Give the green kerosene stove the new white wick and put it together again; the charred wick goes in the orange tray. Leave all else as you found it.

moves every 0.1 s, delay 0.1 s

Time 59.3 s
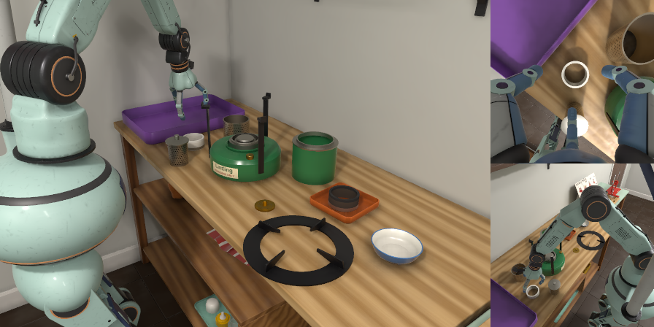C527 R448616587506596526573514433100t500442647i550529647m450529647e426488519

R500518499
hold
hold
hold
R503508500494500501500
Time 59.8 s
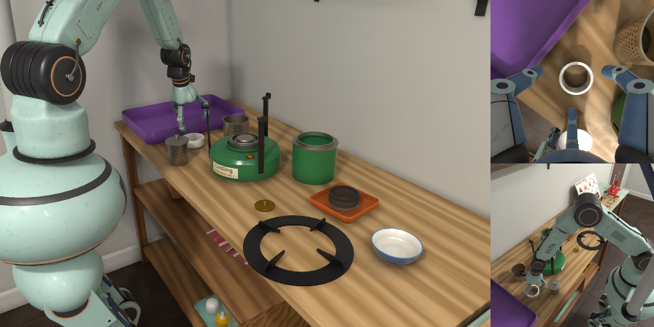C527 R448625587506596527573514433100t500442647i550529647m450529647e427494523

R505517500488501503500
R506521501485501504500
R506521501486501504500
R505522500489501502500
R503523499492501501500t500505500i496497500m504498500
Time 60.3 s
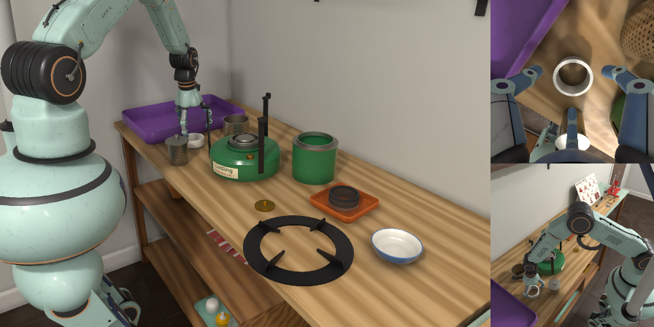C527 R450633587501600507571504430100t500442647i550529647m450529647e430504529

R501519500
R501514500i496497500m504498500
R500508500t500502500i496498500m504498500
Ri499500500m501499500
R500500500i496498500m504498500
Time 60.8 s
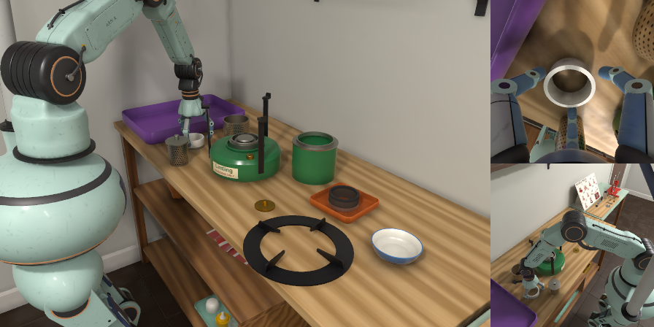C527 R451642587500600500571500429090t500447647i546526647m454527647e431513534

Rt500503500i496498500m504498500
Rt500512500i490494500m510494500
Rt500512500i490494500m510494500
Rt500508500i499500500m501499500
Rt500501499i496498499m504497499
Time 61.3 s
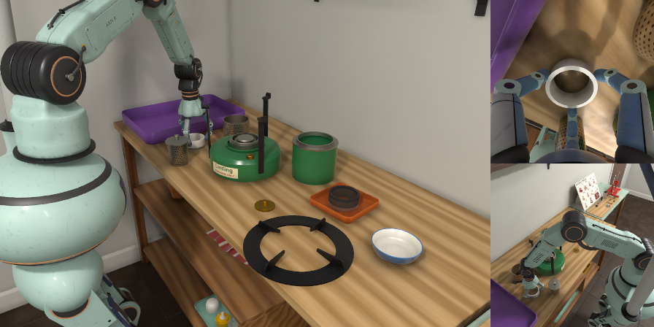C527 R451642587500600500571500429076t500454647i539523647m460524647e431513534

Rt500504499i491495498m509494498
Rt500507498i488492497m513492497
Rt500508499i489493498m512493498
Rm511494498
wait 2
R500483500
R500466500
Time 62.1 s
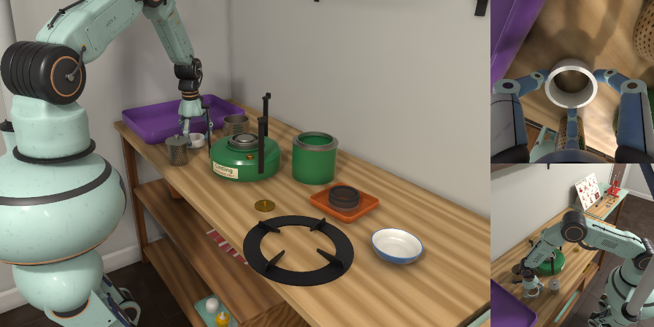C527 R451642587500600500571500429075t500453646i539522646m461523646e431513534

R500455500
R500450500
R501448499
R503449497499501501500
R508449493499503501500
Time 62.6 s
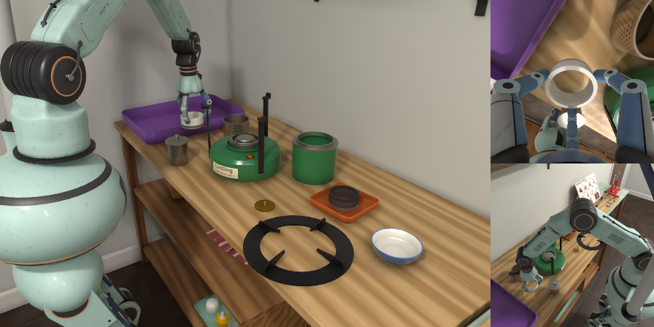C527 R451618586501600501571500430075t500453646i539522646m461523646e428497526

R513451488499505500500
R519458482500507500500
R526464476500509500500
R532472471499510500500
R535480467499512500500
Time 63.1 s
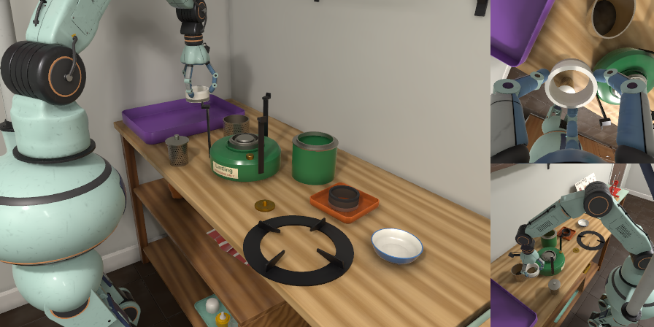C527 R460594579500600501563501422075t500453646i539522646m461523646e428483513

R537488466500513500500
R538494465500513500500
R537498465499513500500
R538501465499513500500
R536509466499512500500
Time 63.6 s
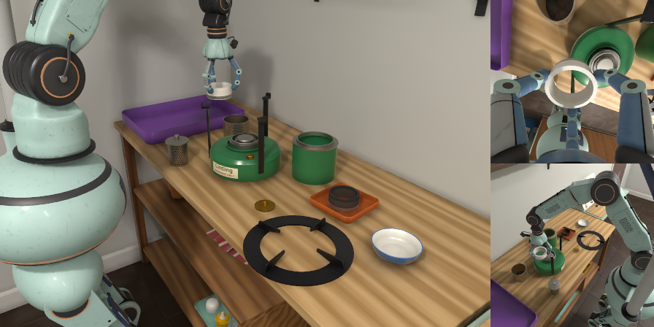C527 R480588560500600501543501410075t500453646i539522646m461523646e435478501

R533517469499511500500
R526523476500509499500
R518527483500507499500
R511531490
R507533494500502500500
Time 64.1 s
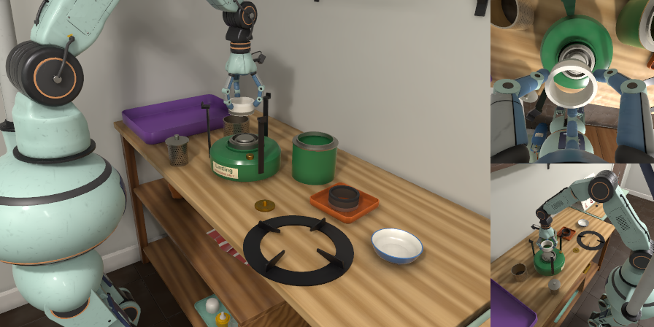C527 R495596546500600500526500403075t500453646i539522646m461523646e445482498

R504533497
R502528499500501499500m510493498
R500516499
hold
R500500500
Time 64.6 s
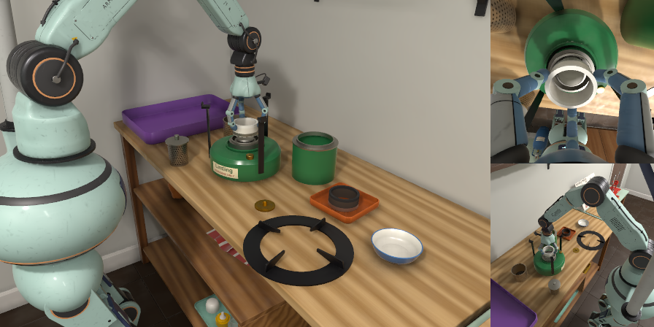C527 R498612544500600500522500402075t500453646i538522646m461522646e451490502

hold
hold
R499501500503500497500
R497503499506500493500
R497503498507500492500
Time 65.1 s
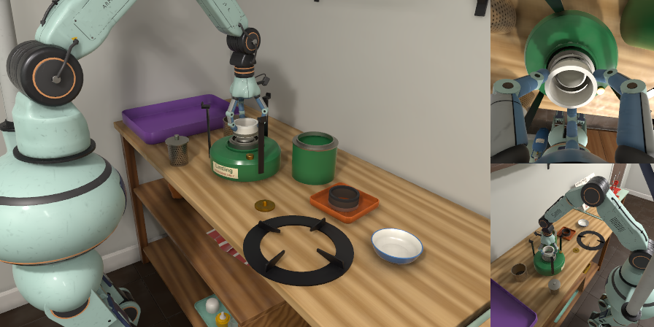C527 R498613544502600502522501403075t500453646i538522646m461522646e450489501

R497503498506500493500
R499505499504500496500
R500507500
R500507500
R499505500
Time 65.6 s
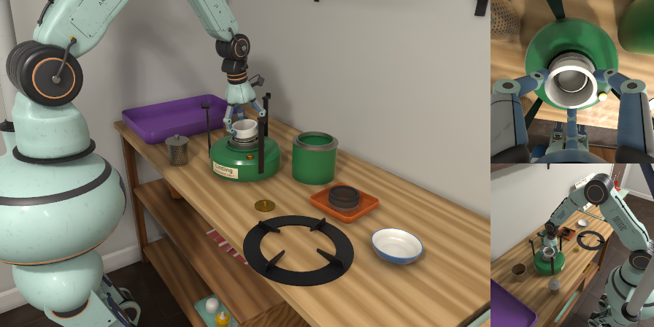C527 R497615543511599511523508403075t500453646i538522646m461522646e448486500

R498502499
R497501497
R496501496
R496501497
R496501497499500500500
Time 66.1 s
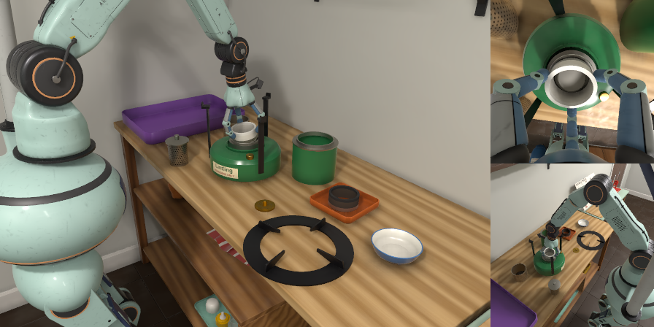C527 R496617542512599511523508403075t500453646i539522646m461522646e449486500

R497502498
R498503499499500501500
R499504499498500503500i489496499m508494499
R500505500496500505500
R501504502494500506500
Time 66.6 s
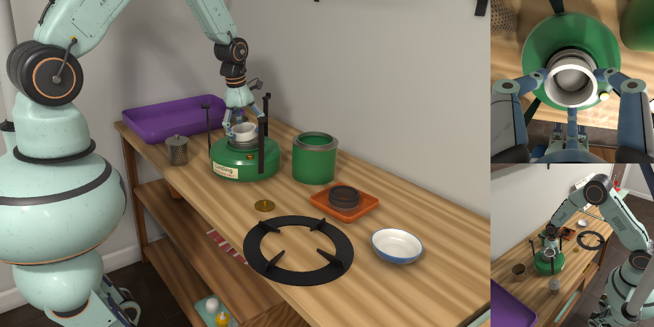C527 R496617542511599510523507403075t500452647i539521646m463522646e449487500

R503504503494500507500
R503505503494500507500
R503506503496500505500
R502506502
Rt500510498i491493498m508493498
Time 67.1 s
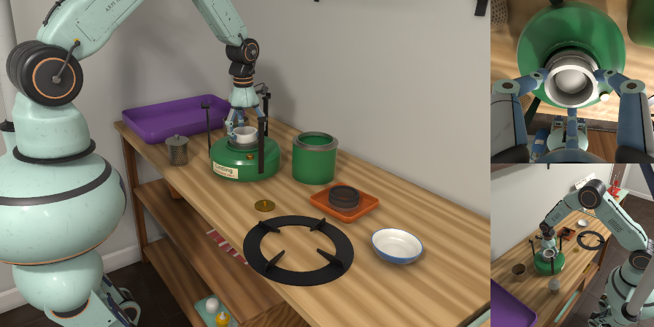C527 R497620543500600500522500403075t500452647i538522647m462522647e453494504

hold
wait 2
Rt500505499i496496499m504497499
Rt500500501i500500501m501500500
Rt500498500i502501500m498501500
Rt500496500i504502500m496502500
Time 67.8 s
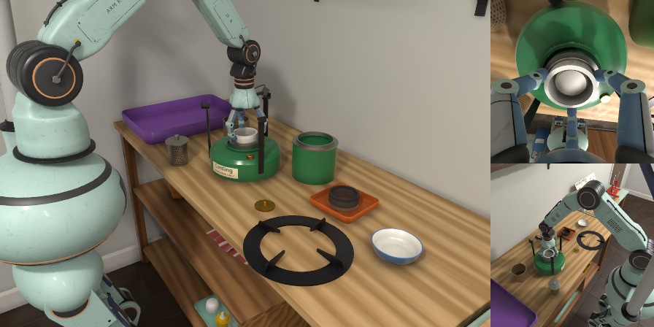C527 R497621543500600500522500403076t500451646i539523647m461522647e453494504

Rt500492500i509505500m491505500
Rt500494500m492505500
Rt500498500i505503500
hold
Rm500501500
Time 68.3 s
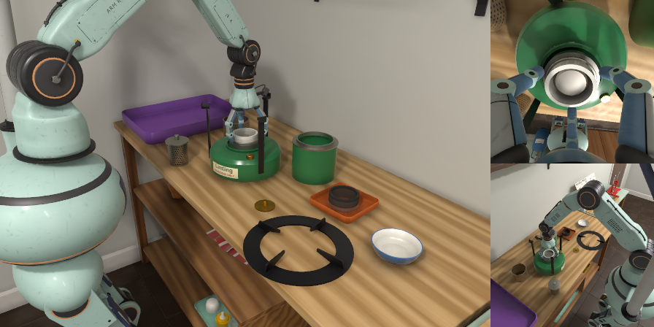C527 R497621543500600500522500403094t500444646i547527647m453527647e453494504

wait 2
R500484500t500499500i501500500m499500500
R497467501501499500500
R484462503502496499500
R470465505502492498500
R460470507503490498500
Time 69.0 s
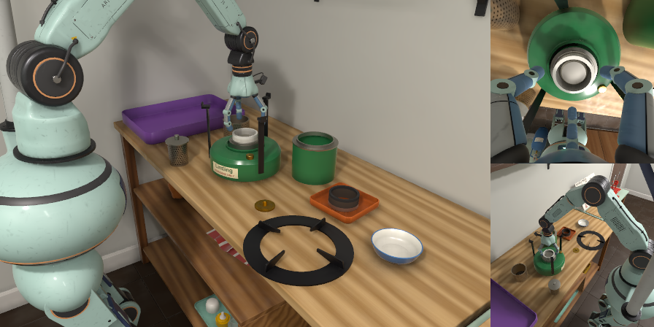C527 R495610544501600502525501403095t500444646i548527647m452528647e448487501

R456475509504488498500
R454477508504488498500
R453476508504488498500
R454476509504488498500
R453479509504487498500
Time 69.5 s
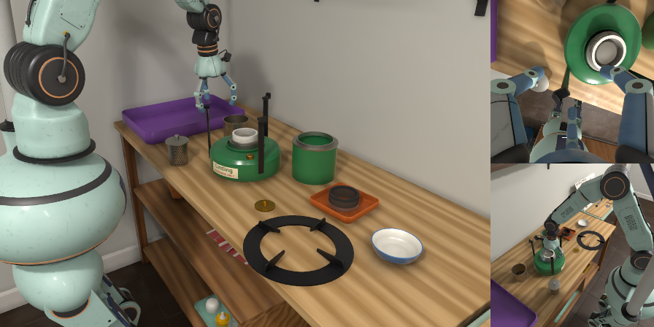C527 R471595548505599509545506411095t500444646i548527647m452528647e430471494

R451487509504487498500
R453498509505487498500
R462517508504489499500
R473534505502493500500
R486538503501497500500
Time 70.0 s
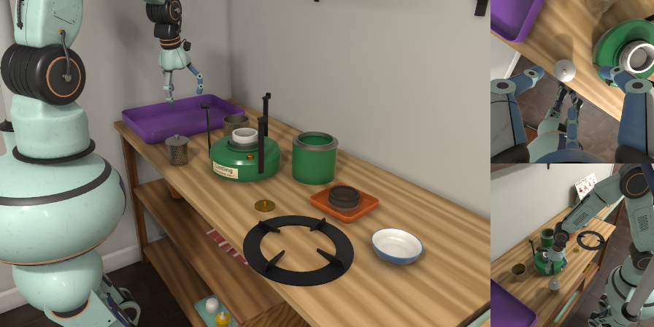C527 R446592553507598519565510425095t500444646i548527647m452528647e418465489

R495532502501498500500
R499518500
R500506499
hold
hold
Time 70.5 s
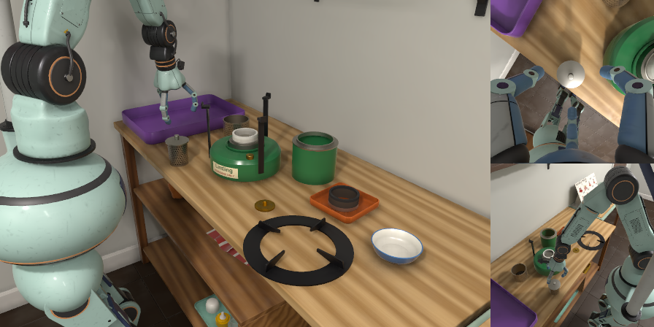C527 R443605554506598520568510427095t500444646i548527647m452528647e421470498

R500517500495501502500
R499535500489501504500
R500545501487501504500
R500546501488501503500
R499542500493500502500
